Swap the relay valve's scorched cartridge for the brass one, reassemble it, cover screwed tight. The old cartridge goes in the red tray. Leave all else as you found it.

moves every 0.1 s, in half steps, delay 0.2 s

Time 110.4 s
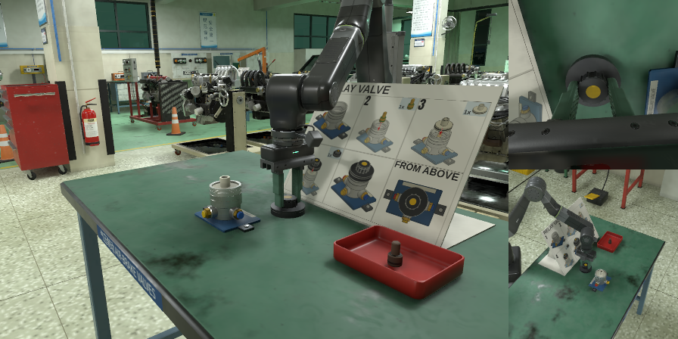C515 R517573452500600500418500443037e567457505

R484440497500466500500
R475444494500464500500
R467448492500464500500
R461454492500462500500
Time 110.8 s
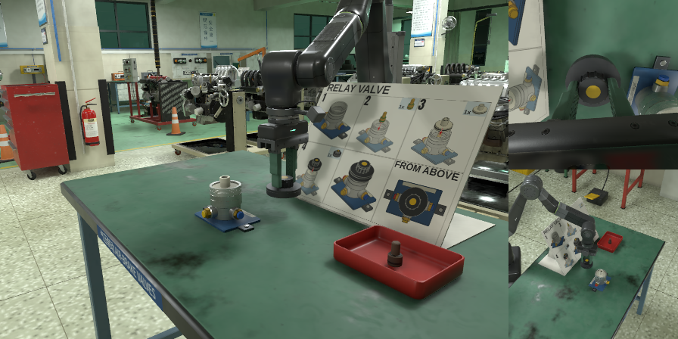C515 R514561452500600500433500426037e569454509

R457458491500462500500
R453464490500464500500
R449468488500464500500
R445476489499462502500
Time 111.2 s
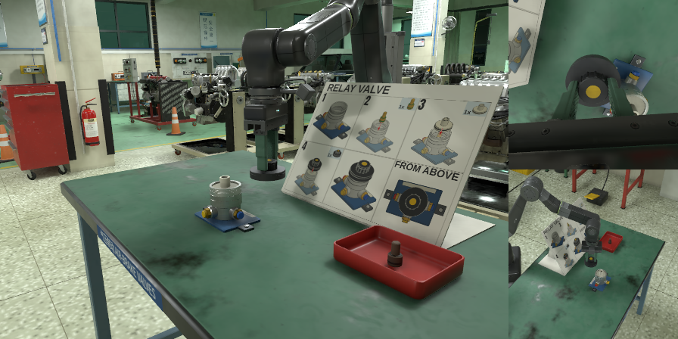C515 R505551449500600500457500410037e566454509

R445480489499462502500
R443488489500464500500
R445494489500466500500
R457506491500470500500
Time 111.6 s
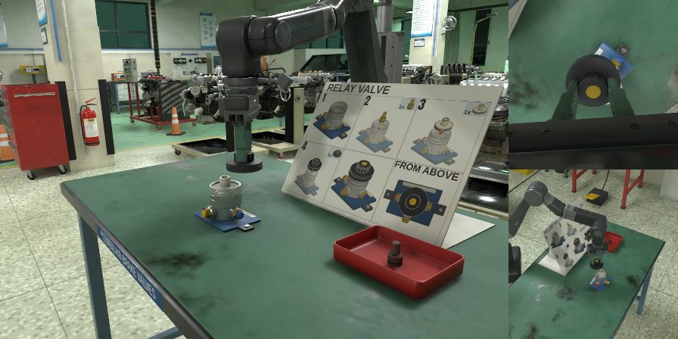C515 R493547447500600500483500401037e560459506

R473514494499476502500
R488510498499488502500
hold
hold
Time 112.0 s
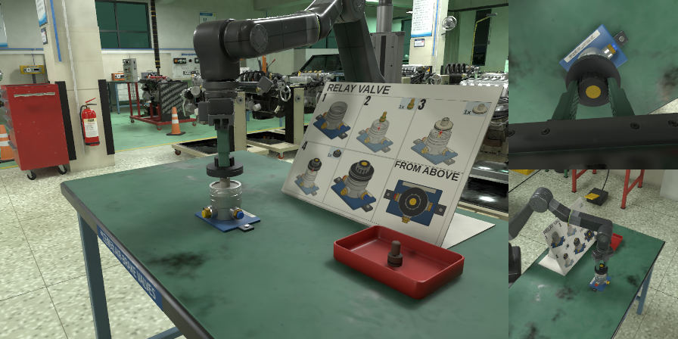C515 R484549445500600500504500400037e553465502

R504498501500500500500
R504502501
R504514499
R504524499
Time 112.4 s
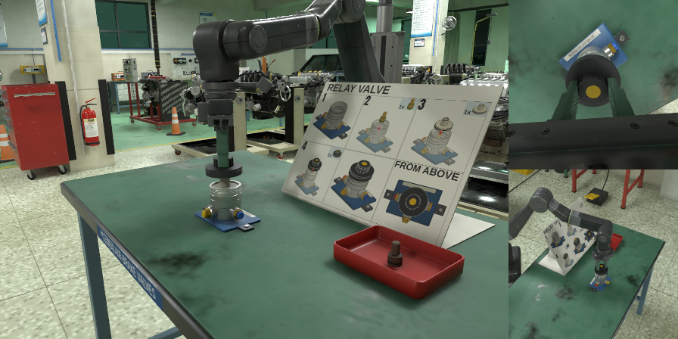C515 R484549445500600500504500400037e553465502

R504526499
R504522501
R504516501
R502508501
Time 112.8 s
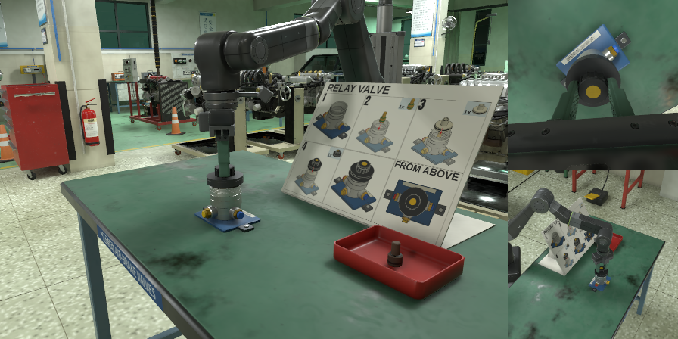C515 R484554444500600500504500400037e552466501

R502502501
hold
hold
R502502501500546500500
R502502501500592500500
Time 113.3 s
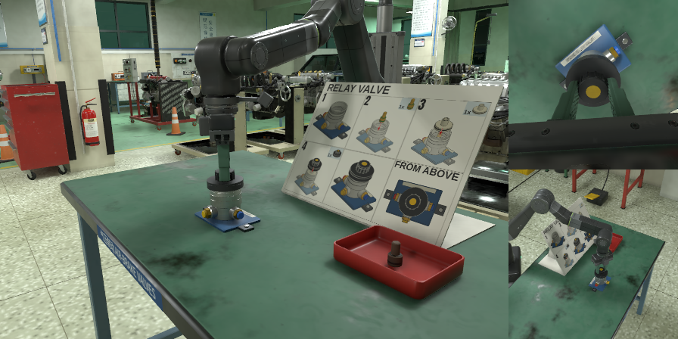C515 R484556445500600500504500400037e552467501

R502502501500610500500
R504500501500612500500
R504500501500612500500
R504500501500612500500
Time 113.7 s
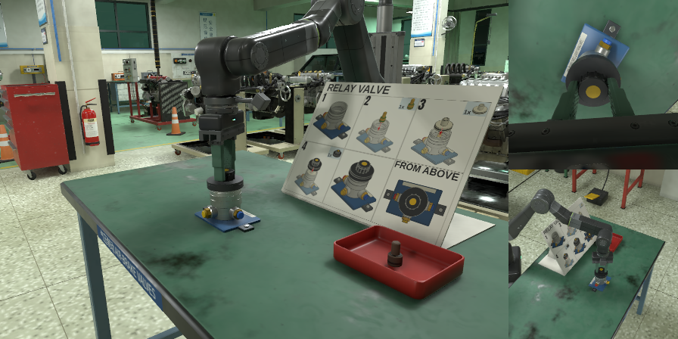C515 R484556445500600500452500412037e552467501

R504500501500612500500
R504498501498612499500
R504498501498612499500
R504498501500604500510
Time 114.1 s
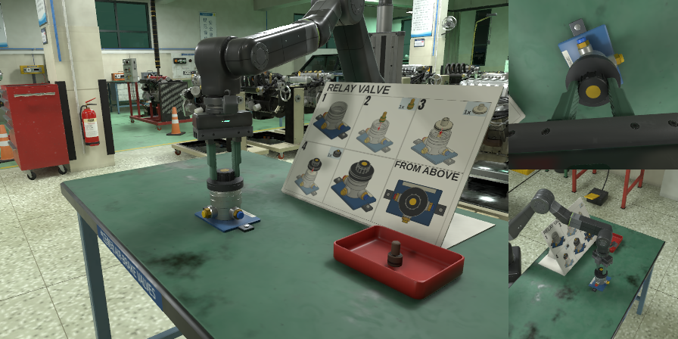C515 R484556445500600500403500477037e552467501

R504498501500566500500
hold
R504498501500504500500
hold
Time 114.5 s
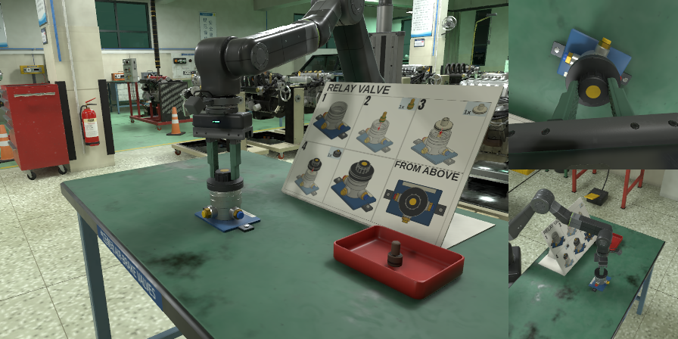C515 R484556445500600500410500544037e552467501

R502498501
R502498501500492500500
R502498501500454500500
R502498501500412500500
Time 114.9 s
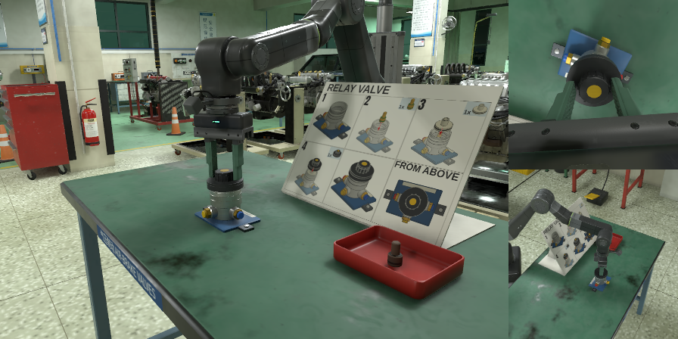C515 R484556445500600500411500546047e552467501

R502498501499394502500
R502498501500390500500
R502496501500388500500
R501498503500388500500
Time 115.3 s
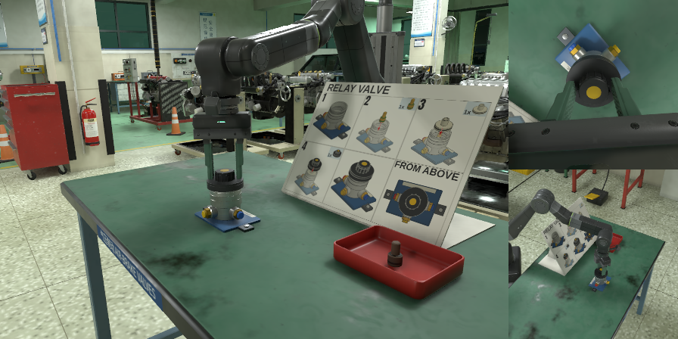C515 R484556444499600500400499493047e552467501

R503498503500390500500
R502498501500390500500
R502498501500388500500
R502498501500388500500
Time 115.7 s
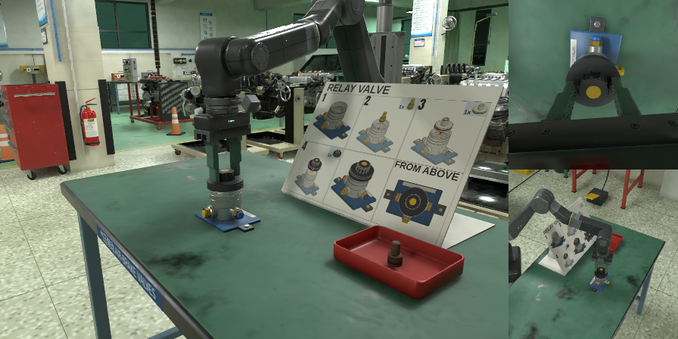C515 R484556445500600500438500421047e552466501

R502498501500390500500
R502498501500390500500
R503498503500390500500
R503498503500390500500
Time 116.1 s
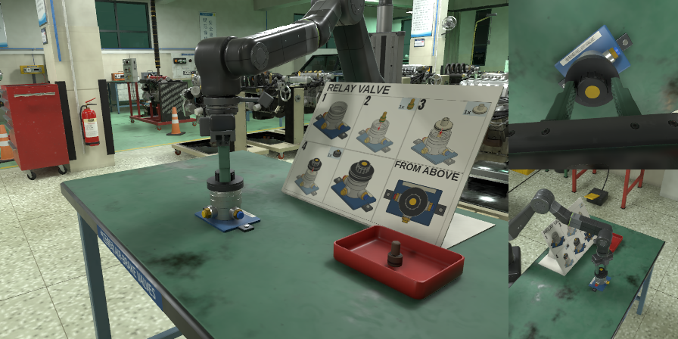C515 R484556444500600500517500401047e552467501

R502498501500388500500
R502498501499388502500
R502498501499390502500
R503498503500390500500
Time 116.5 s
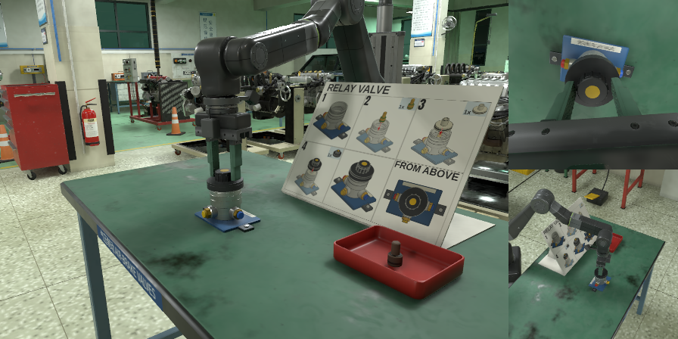C515 R484556445500600500585499447047e552467501

R502498501500388500500
R502498501499388502500
R502498501499390502500
R501498503500390500500
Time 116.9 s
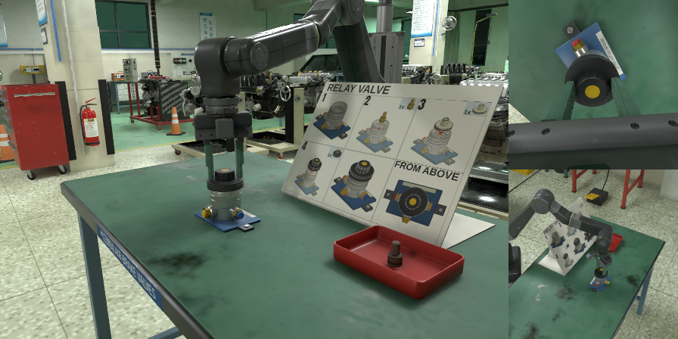C515 R484556445501600500596500527047e552467501

R501498503502388501500
R502498501499388502500
R504498501499390502500
R502498501500390500500
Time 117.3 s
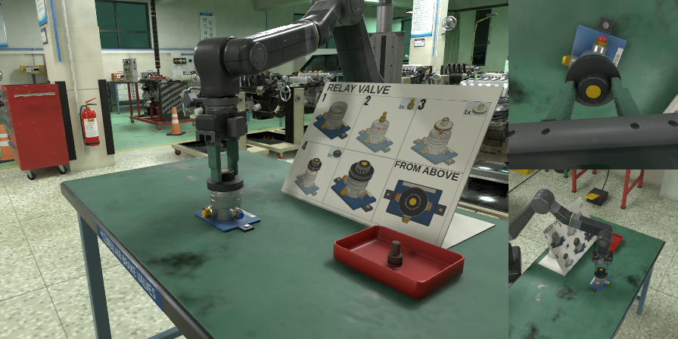C515 R484556445500600500544500590047e552467501

R502498501500388500500
R502498501500396500500
R503496503500436500500
R502498501500478500500
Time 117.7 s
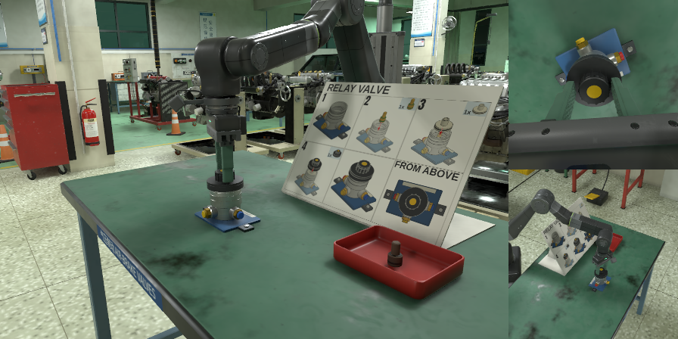C515 R484556444500600500463500593047e552467501

R502498501
R502498501499500502460
R503498503499500502460
R504498501500500500460
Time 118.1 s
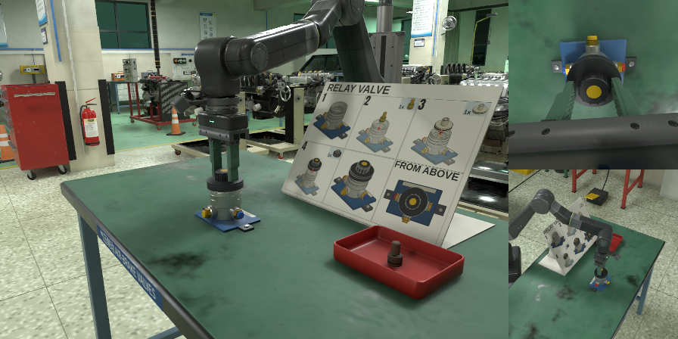C515 R484556444500600500438500579047e552467501

R502498501500500500460
R503498499500500500490
R503498499500500500490
R503498499498508499490
R503498499498548499500
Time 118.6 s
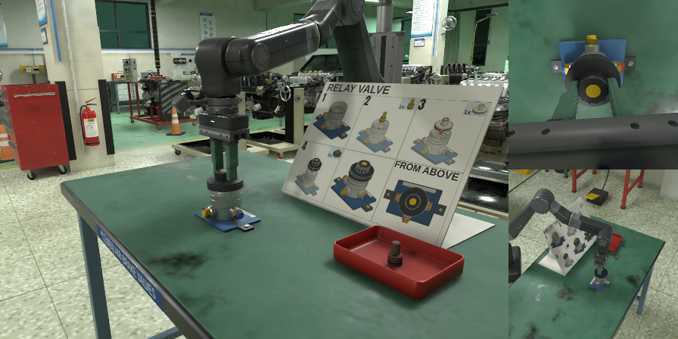C515 R484556445500600500438499579037e552467501

R503498499498588499500
R502498501498608499500
R502498501498612499500
R502498501498612499500
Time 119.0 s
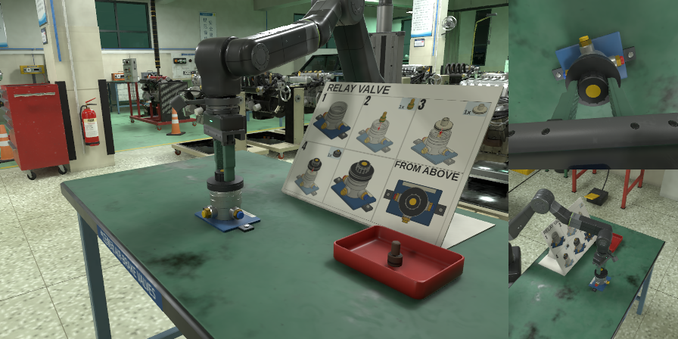C515 R484556445500600500468500595037e552467501

R502498501498610499500
R502498501498610499500
R502498501498612499500
R502498501500612500500
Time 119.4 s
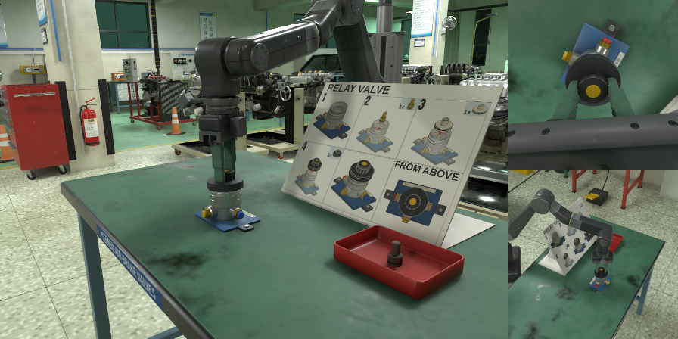C515 R484556445500600500549500587037e552467501

R502498501499612502500
R504498501499610502500
R504498501500610500500
R504498501500612500500
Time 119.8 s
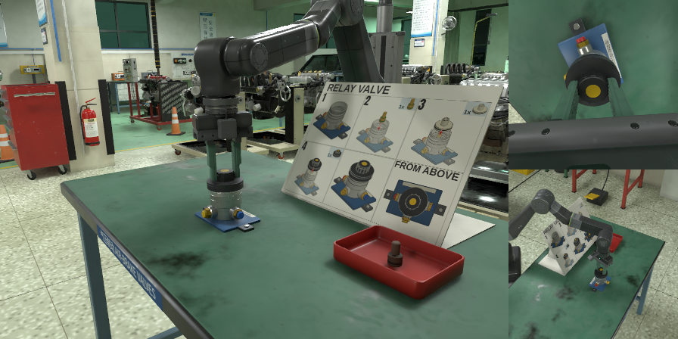C515 R484556445500600500598500522037e552467501

R504498501500612500500
R504498501500610500500
R504498501500610500500
R504498501500612500500
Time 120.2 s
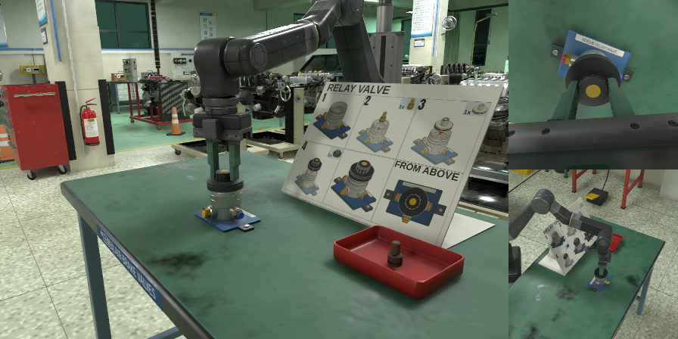C515 R484556445500600500582500442037e552467501

R504498501500612500500
R504498501500610500500
R504498501500610500500
R504498499500610500500
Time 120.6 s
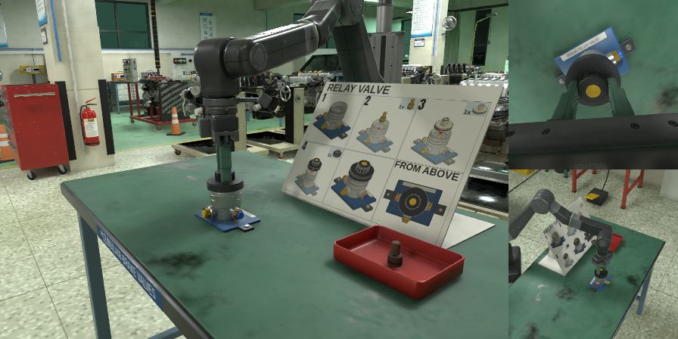C515 R484556445500600500512500401037e552467501

R504498499500612500500
R504498499500612500500
R504498499500610500500
R504498499500610500500
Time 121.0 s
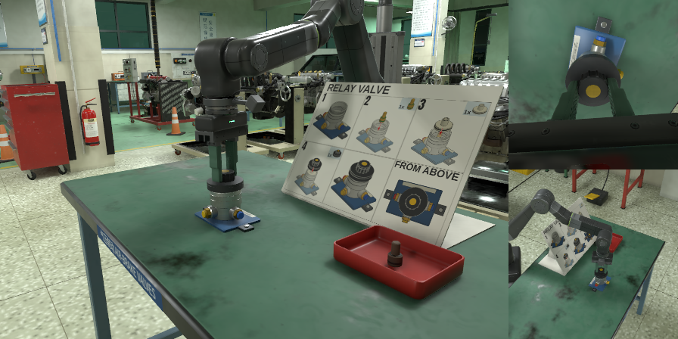C515 R484556445500600500434500425037e552467501

R504498499498610499500
R504498499498610499500
R503498499500604500510
R503496499500566500509
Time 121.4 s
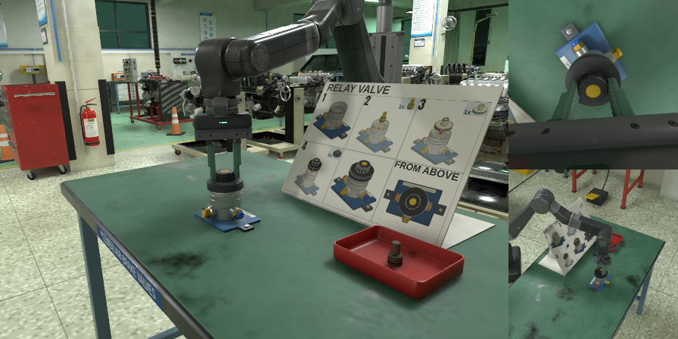C515 R484556445500600500400500498037e552466501

hold
hold
hold
hold
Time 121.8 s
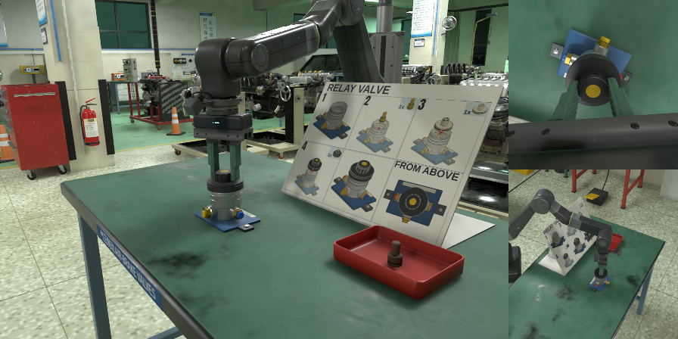C515 R484556445500600500411500546037e552467501

hold
hold
R504498501500454500500
R504498501500408500500
R502498501500390500500
